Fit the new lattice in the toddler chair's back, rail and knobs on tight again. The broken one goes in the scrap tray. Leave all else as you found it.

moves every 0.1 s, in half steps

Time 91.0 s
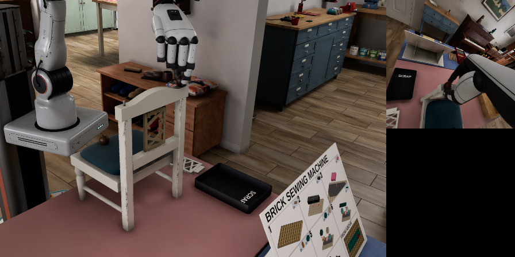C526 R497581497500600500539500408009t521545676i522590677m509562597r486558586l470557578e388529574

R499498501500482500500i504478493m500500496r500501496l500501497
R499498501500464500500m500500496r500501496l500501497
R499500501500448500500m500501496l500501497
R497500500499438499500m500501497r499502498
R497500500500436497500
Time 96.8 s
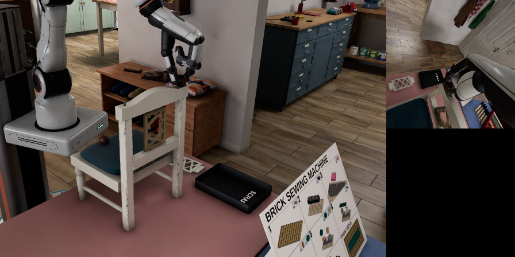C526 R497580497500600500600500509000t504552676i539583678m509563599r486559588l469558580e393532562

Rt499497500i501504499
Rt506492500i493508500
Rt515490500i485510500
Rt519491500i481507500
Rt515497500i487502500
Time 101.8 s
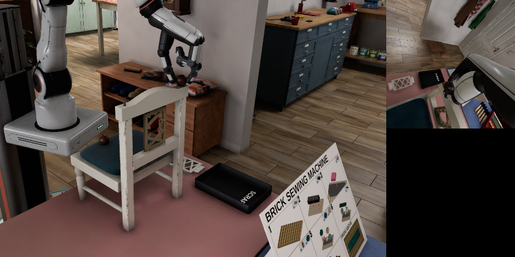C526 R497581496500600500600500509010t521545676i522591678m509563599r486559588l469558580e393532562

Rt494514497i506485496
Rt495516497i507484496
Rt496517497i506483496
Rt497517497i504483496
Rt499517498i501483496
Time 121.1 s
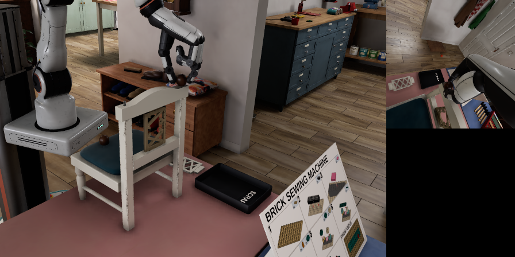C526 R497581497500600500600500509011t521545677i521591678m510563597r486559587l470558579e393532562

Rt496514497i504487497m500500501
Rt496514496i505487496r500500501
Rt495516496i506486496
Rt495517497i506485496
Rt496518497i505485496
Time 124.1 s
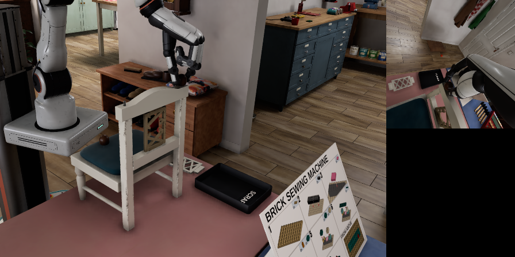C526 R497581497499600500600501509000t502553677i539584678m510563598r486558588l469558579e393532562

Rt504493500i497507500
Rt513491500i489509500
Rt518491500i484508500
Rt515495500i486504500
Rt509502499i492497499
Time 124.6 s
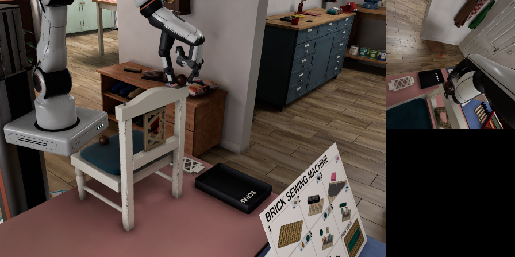C526 R497581497499600500600501509015t518542677i525595678m510563598r486558588l469558579e393532562

Rt504510498i498489498
Rt502515497i501485498
Rt498514497i501487498
Ri502488497
Rt496514496i504487496
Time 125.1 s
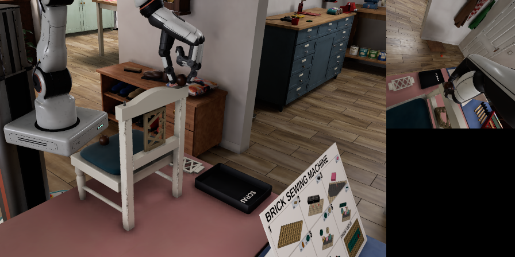C526 R497581497500600500600500509010t520545677i522590678m510563598r486558588l469558579e393532562

Rt496515496i506487496
Rt495516497i506486497
Rt496517497i506486496
Rt497518497i505485496
Rt499518497i503485496
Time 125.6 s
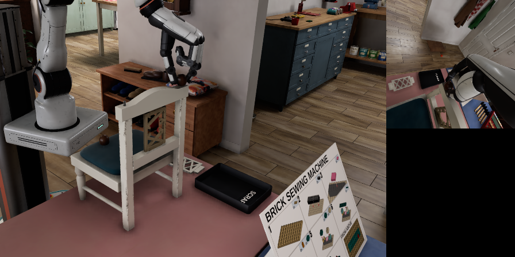C526 R497581497500600500600500509006t510548677i532588678m510563598r486558588l469558579e393532562

Rt501517498i501485497
Rt496504500i503498500
Rt495500500i504501500
Rt496499500i504503500
Rt501496500i500505500
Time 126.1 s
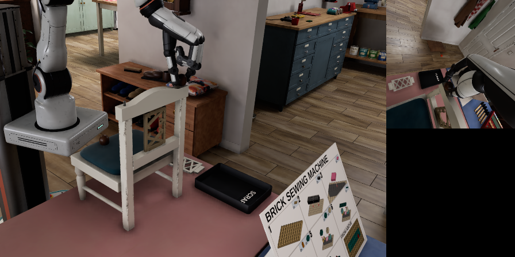C526 R497581497499600500600501509001t501552677i541585678m510563598r486558588l469558579e393532562

Rt509492500i492509500
Rt516490500i484509500
Rt517492499i483507500
Rt511499499i489500499
Rt505507498i496492498
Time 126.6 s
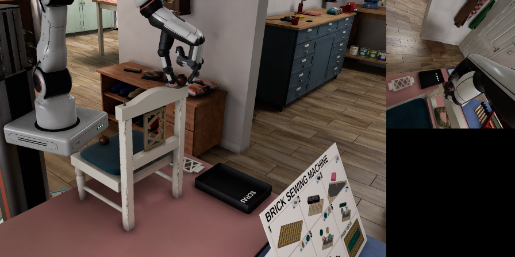C526 R497581497499600500600501509016t520542676i522595678m510563598r486558588l469558579e393532562

Rt502514498i500486498
Rt499514498i502486498
Rt498513497
Rt498513497i504487497
Rt497514496i505487496
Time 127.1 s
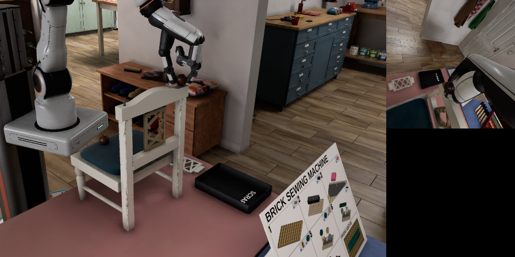C526 R497581497500600500600500509010t519545677i522591678m510563598r486558588l469558579e393532562

Rt496515496i506486496
Rt495516497i506485496
Rt496518497i505485496
Rt498518498i504485497
Rt500518498i501485497
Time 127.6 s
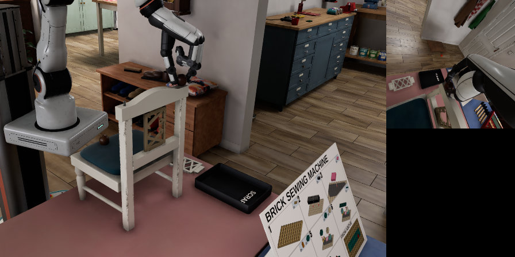C526 R497581497499600500600501509003t507550677i535586678m510563598r486558588l469558579e393532562

Rt496504500i503497500
Rt496501500i504500500
Rt496499500i505502500
Rt499497500i502504500
Rt506493500i495507500
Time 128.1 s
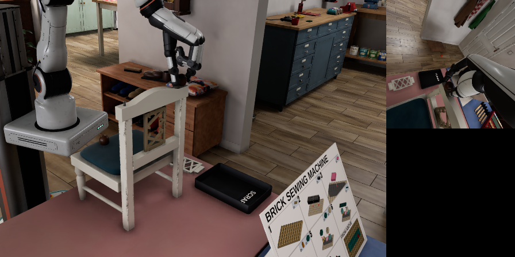C526 R497581497499600500600501509001t500552677i541585678m510563598r486558588l469558579e393532562

Rt514491500i487509500
Rt518491500i483508500
Rt514496499i487503499
Rt507504499i493495499
Rt503512498i499488498
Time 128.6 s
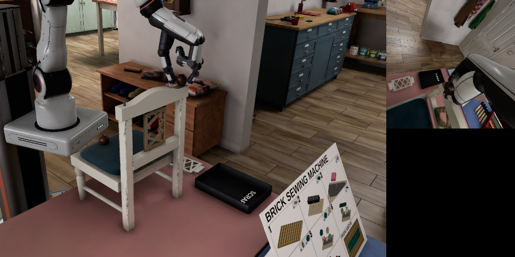C526 R497581497499600500600501509014t521543677i522594678m510563598r486558588l469558579e393532562

Rt501515497i501486497
Rt498513497i502487497
Rt497513497i503487497
Rt497514497i505487497
Rt496515497i506486497
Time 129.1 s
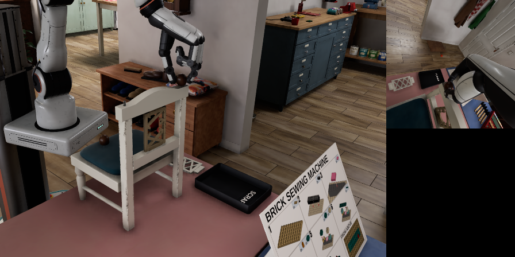C526 R497581497499600500600500509010t517545677i524590678m510563598r486558588l469558579e393532562

Rt496516497i506486497
Rt497517497i505485496
Rt498518497i504485496
Rt500518497i503485496
Rt502517498i501485497
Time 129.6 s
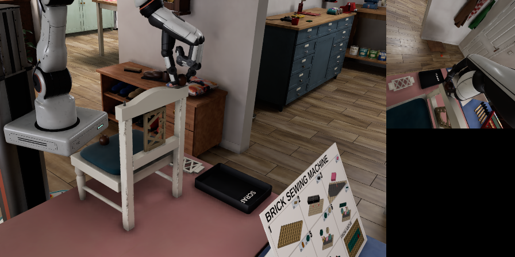C526 R497581497499600500600501509003t507550677i535586678m510563598r486558588l469558579e393532562

Rt496502500i503499500
Rt495499500i504502500
Rt497497500i503504500
Rt502494500i498506500
Rt511491500i490509500
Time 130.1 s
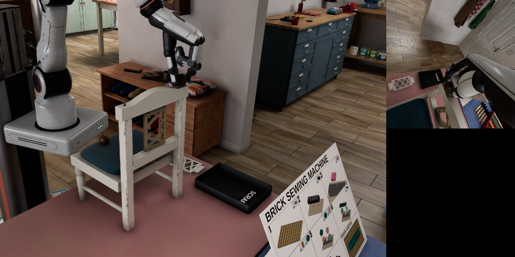C526 R497581497499600500600501509003t501550677i540587678m510563598r486558588l469558579e393532562

Rt517491500i484509500
Rt517493500i485506500
Rt510501499i491498499
Rt505509498i497490498
Rt502515497i501485497
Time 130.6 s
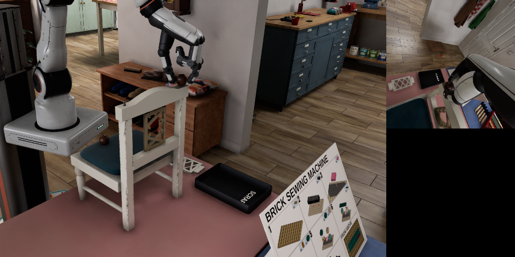C526 R497581497499600500600501509014t521543677i522594678m510563598r486558588l469558579e393532562

Rt499514497i502487497
Rt498513497
Rt497513497i504488497
Rt496514497i505487497
Rt495515497i506486497
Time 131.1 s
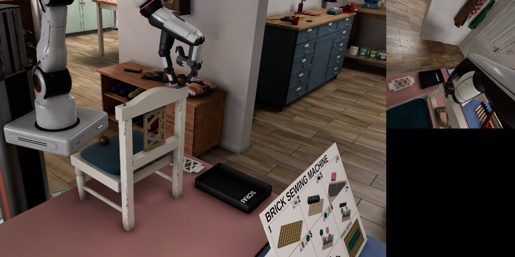C526 R497581497499600500600501509010t518546677i524591678m510563598r486558588l469558579e393532562

Rt495517497i505485497
Rt497517497i505485496
Rt498518497i503485496
Rt501517498i502485497
Rt496504500i503497500
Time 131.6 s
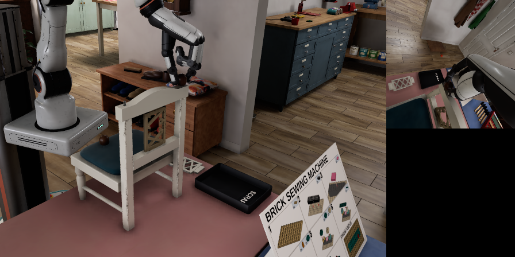C526 R497581497500600500600500509001t506551677i536585678m510563598r486558588l469558579e393532562

Rt496500500i504500500
Rt496499500i504502500
Rt500496500i501504500
Rt507492500i493508500
Rt515490500i486510500
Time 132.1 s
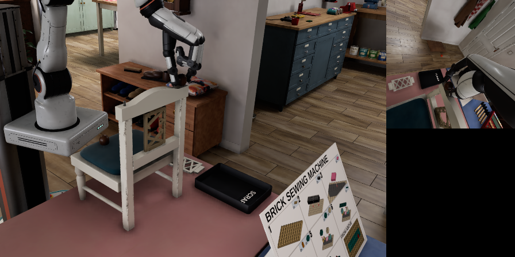C526 R497581497499600500600501509005t503549677i539589678m510563598r486558588l469558579e393532562

Rt517492500i483508500
Rt512498499i488502499
Rt507506499i495493499
Rt503513498i500487498
Rt502515497i501486497
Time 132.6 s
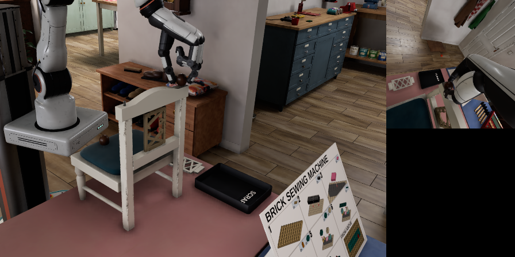C526 R497581497499600500600501509012t520544677i522592678m510563598r486558588l469558579e393532562

Rt498513497i502487497
Rt497513497i503487497
Rt496514497i505487497
Rt496515497i506487497
Rt496516497i506486497
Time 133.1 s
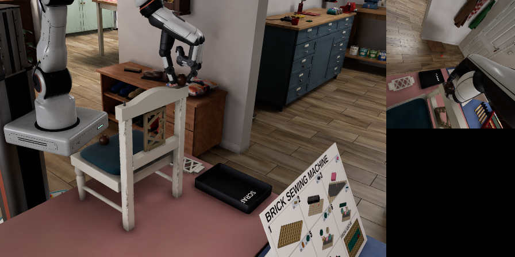C526 R497581497499600500600501509009t514546677i527590678m510563598r486558588l469558579e393532562

Rt497517497i505485496
Rt498518497i504485496
Rt500518497i502485496
hold
Rt497501500i504499500
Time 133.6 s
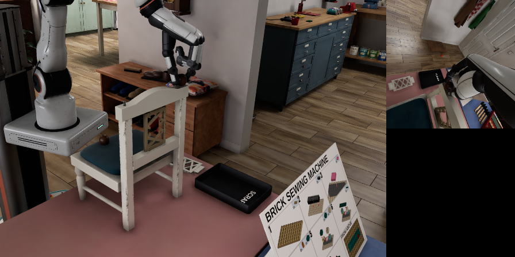C526 R497581497499600500600501509000t504553677i537584678m510563598r486558588l469558579e393532562

Rt495499500i505502500
Rt497497500i503503500
Rt504494500i497507500
Rt512491500i488509500
Rt518491500i484508500
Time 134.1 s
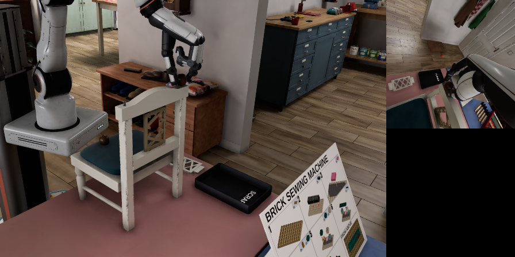C526 R497581497499600500600501509008t506547677i536591678m510563598r486558588l469558579e393532562

Rt515495500i486504500
Rt509502499i493497499
Rt504510498i498490498
Rt502514497i501485497
Rt498514497i501487498
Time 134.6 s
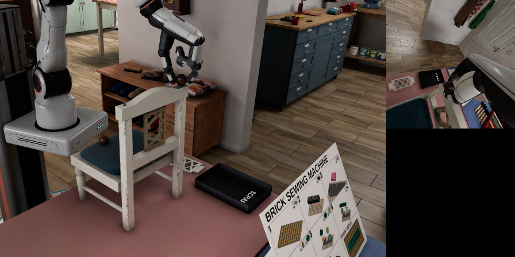C526 R497581497499600500600501509010t521545676i522591677m510563598r486558588l469558579e393532562

Ri503488497
Rt497514497i504488497
Rt496515497i505487497
Rt496516497i506487497
Rt496517497i506486497
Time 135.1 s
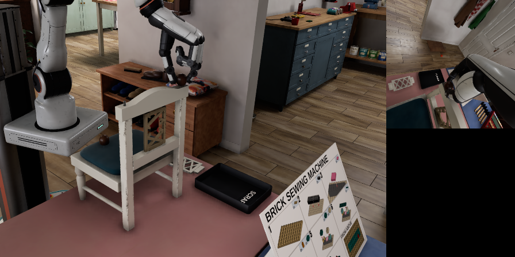C526 R497581497500600500600500509008t514546677i528590678m510563598r486558588l469558579e393532562

Rt497518497i505485496
Rt499518497i503485496
Rt501517498i501485497
Rt496503500i503498500
Rt496499500i504501500
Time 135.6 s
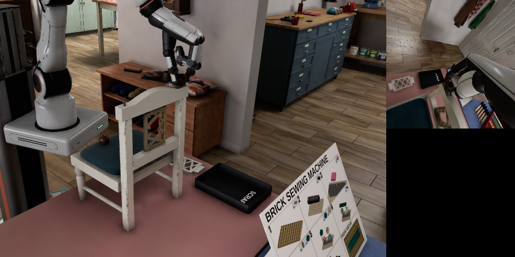C526 R497581497500600500600500509000t503553677i538583678m510563598r486558588l469558579e393532562

Rt496498500i503503500
Rt501495500i499505500
Rt509492500i492509500
Rt516490500i485509500
Rt517492500i484507500
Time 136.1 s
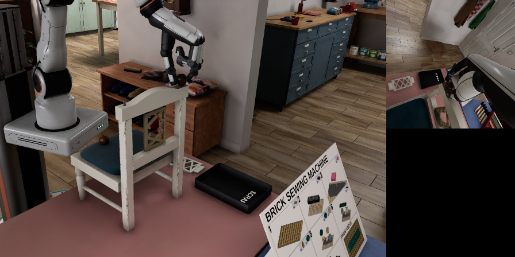C526 R497581497499600500600501509012t510545677i532593678m510563598r486558588l469558579e393532562

Rt511499499i489500499
Rt506508498i496492498
Rt502514497i500486497
Rt499514497i502486498
Rt498513497
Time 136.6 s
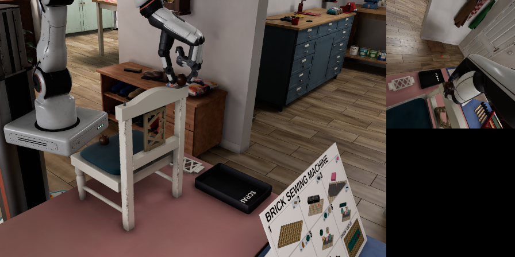C526 R497581497499600500600501509010t520545676i522591677m510563598r486558588l469558579e393532562

Rt497513497i504487497
Rt497514497i505487497
Rt496515497i506487496
Rt496516497i506486496
Rt497517497i505485496
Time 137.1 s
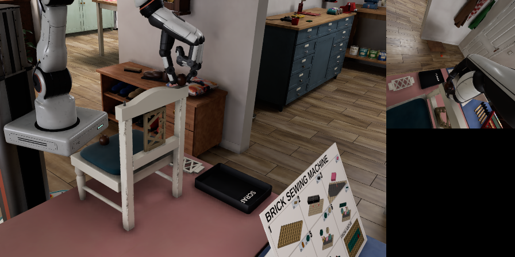C526 R497581497500600500600500509007t512547677i530589678m510563598r486558588l469558579e393532562

Rt498518498i503485497
Rt500517498i501485497
Rt496504500i504497500
Rt496501500i504500500
Rt496499500i505502500
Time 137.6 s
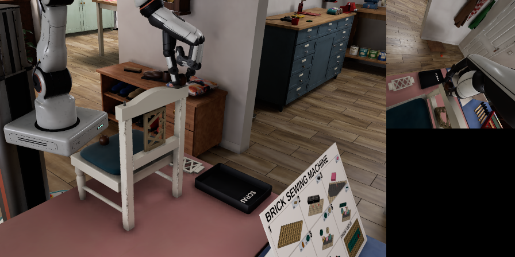C526 R497581497500600500600500509000t503552677i538584678m510563598r486558588l469558579e393532562

Rt499497500i502504500
Rt506493500i495507500
Rt514490500i487509500
Rt518491500i483508500
Rt514496499i487503499
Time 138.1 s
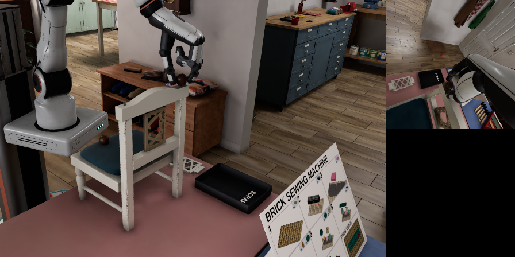C526 R497581497499600500600501509014t514543677i528595678m510563598r486558588l469558579e393532562

Rt507504499i493495499
Rt503512498i499488498
Rt501515497i501486497
Rt498513497i502487497
Rt497513497i503488497
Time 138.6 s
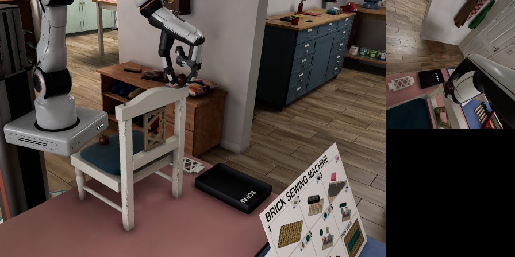C526 R497581497499600500600501509010t520545677i522591678m510563598r486558588l469558579e393532562

Rt496514497i504487497
Rt496515497i506487497
Rt496516497i506486497
Rt496517497i506485497
Rt497518497i504485496
